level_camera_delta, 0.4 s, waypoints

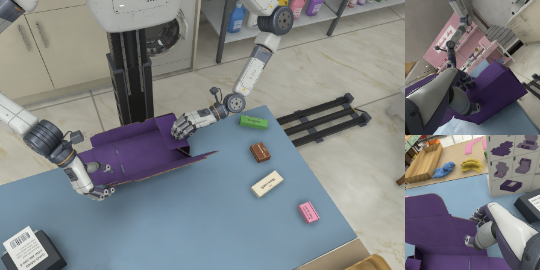R -191 865 433, 64 69 35, 14 34 -93, 33, tips 15 23 124, 21 71 126, 4 71 125, -12 72 122, -27 74 109. L 8 959 675, -50 80 -34, 77 58 25, 43, tips 15 -18 125, 21 -75 126, 4 -76 125, -13 -76 122, -28 -79 109. Base. Camera 1856, 7 81 57, 100 -9 0

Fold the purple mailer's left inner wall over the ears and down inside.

R477481560465499482501t500501500i500500499m500500500l500500500 L501501500500500499499t500501500i500502500m500500500r500500500l500499500 B500500500
